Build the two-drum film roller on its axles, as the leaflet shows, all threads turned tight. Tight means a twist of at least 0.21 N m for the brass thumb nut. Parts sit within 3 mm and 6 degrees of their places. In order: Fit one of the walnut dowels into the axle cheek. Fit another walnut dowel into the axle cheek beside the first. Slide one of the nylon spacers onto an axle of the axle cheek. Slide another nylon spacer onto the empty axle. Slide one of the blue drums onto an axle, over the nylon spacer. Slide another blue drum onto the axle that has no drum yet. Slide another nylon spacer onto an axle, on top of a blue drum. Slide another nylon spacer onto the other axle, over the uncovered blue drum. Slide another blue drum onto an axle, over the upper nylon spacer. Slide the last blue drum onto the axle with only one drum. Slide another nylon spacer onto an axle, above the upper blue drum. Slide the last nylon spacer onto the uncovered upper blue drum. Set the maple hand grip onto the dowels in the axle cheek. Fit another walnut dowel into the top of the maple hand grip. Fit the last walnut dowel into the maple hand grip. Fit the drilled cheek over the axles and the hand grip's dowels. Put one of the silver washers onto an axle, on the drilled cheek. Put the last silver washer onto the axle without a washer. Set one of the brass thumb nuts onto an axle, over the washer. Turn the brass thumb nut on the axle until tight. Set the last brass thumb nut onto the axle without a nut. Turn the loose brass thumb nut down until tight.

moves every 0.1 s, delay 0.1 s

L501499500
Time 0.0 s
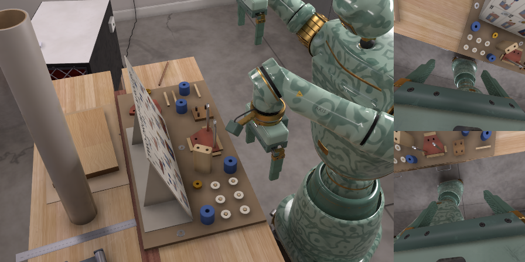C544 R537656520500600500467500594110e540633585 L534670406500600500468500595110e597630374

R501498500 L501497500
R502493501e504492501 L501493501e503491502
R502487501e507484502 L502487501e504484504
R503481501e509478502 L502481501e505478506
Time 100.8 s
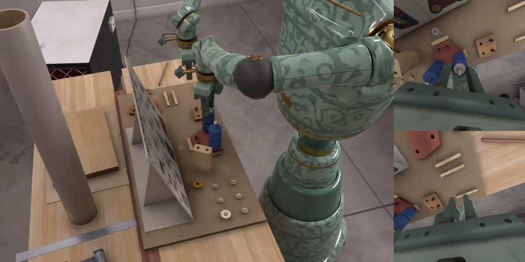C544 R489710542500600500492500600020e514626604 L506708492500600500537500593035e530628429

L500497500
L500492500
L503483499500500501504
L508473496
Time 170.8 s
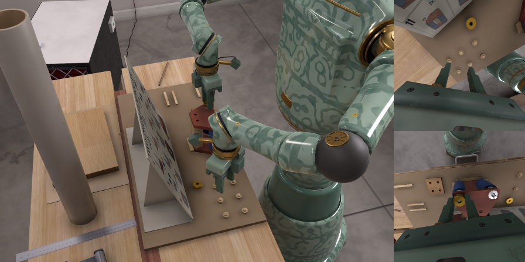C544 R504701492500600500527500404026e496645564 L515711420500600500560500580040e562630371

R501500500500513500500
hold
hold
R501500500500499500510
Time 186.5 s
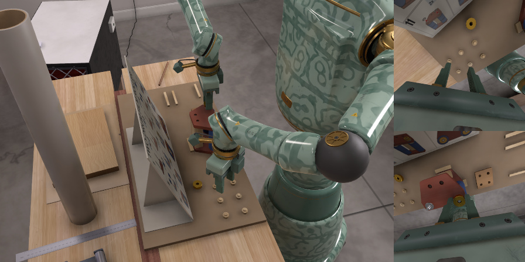C544 R504701492499600500492500600026e491619558 L515711420500600500560500580040e562630371

R501500500500558499500
R501500500500557500500
R501500500500557500500
R501500500500557500500
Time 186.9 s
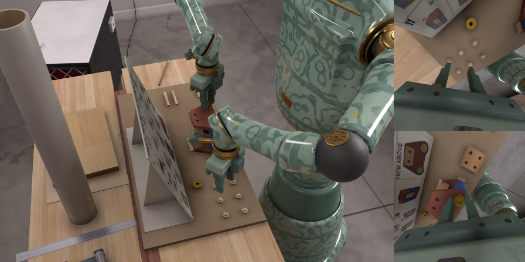C544 R504701492499600500576501565026e492628561 L515711420500600500560500580040e562630372

R501500500500558500500
R501500500500557500500
R501500500500557500500
R501500500500557500500
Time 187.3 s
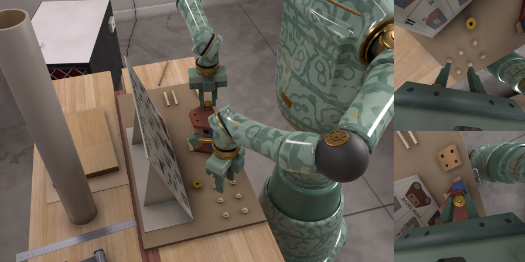C544 R504701492499600500600501497026e493633562 L515711420500600500560500580040e562630372

R501500499500558500500
R501500499500557500500
R501500500500556500500
R500500500500557500500
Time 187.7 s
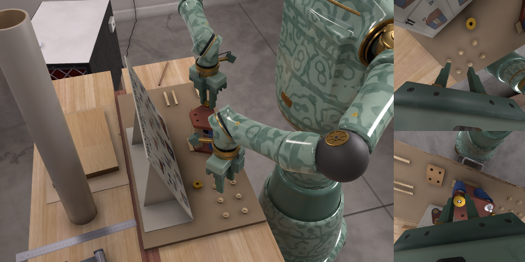C544 R504701492500600500565500424026e495640563 L515711420500600500560500580040e562630372

R500500500500558500500
R501500500500545500500
R501500500500522500500
hold
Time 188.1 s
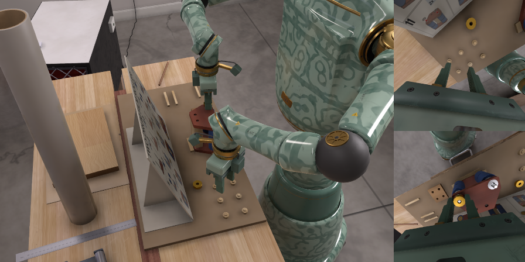C544 R504701492500600500499500400026e497648564 L515711420500600500560500580040e562630371

hold
R500500500500500499510
hold
hold
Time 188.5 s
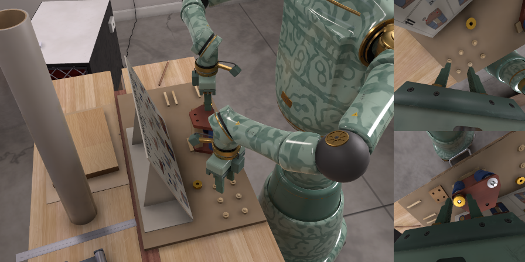C544 R504701492501600500498500400036e497648564 L515711420500600500560500580040e562630372

R501500500
R501500500500496501500
R501500500500476501500
R500499500500455500500
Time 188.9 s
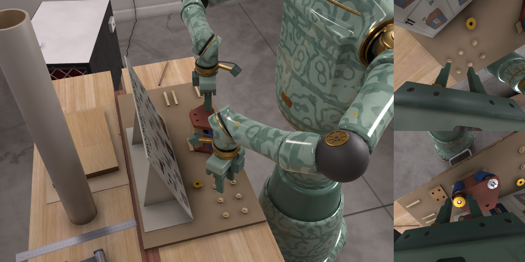C544 R505701492500600500512500401036e496646564 L515711420500600500560500580040e562630372

R500499500500446499500
R500499500500443500500e495485498
R500500500500442500500
R501500500499442500500
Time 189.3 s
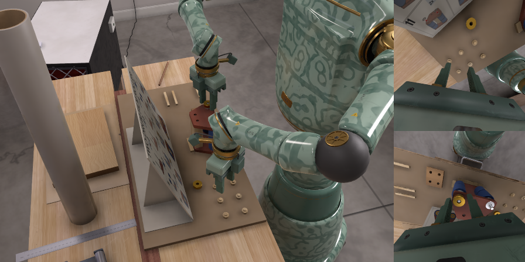C544 R504701492500600501574501433036e495641563 L515711420500600500560500580040e562630372

R500499500499444499500
R500499501500444499500
R500499500500443500500
R501499500499443500500
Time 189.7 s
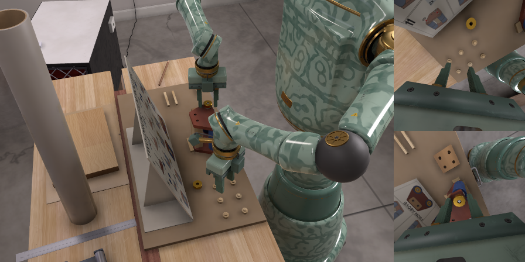C544 R504701492500600501598500520036e493632562 L515711420500600500560500580040e562630371

R501499500499442500500
R500500500500443500500
R500500500500443500500
R500499500500443499500
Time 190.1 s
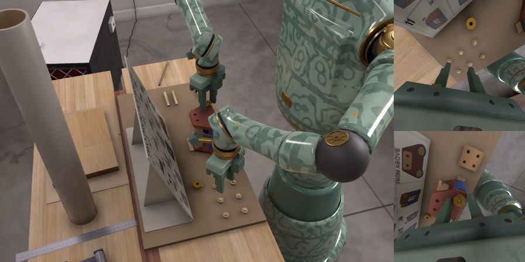C544 R504702492499600500559501581036e492627560 L515711420500600500560500580040e562630371

R501499500500444499500
R501499500500443500500
R500499500499443500500
R500499501500443500500
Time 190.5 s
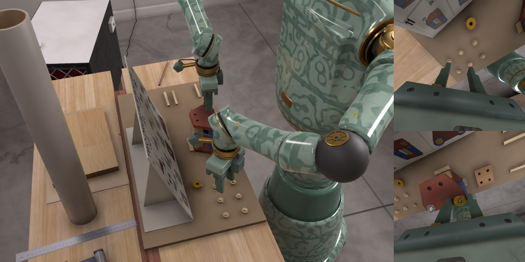C544 R505701492500600500479500598036e491620558 L515711420500600500560500580040e562630371

R501500501500444500500
R501500500500447500500
R500499500500466500500
R500499500500487500500
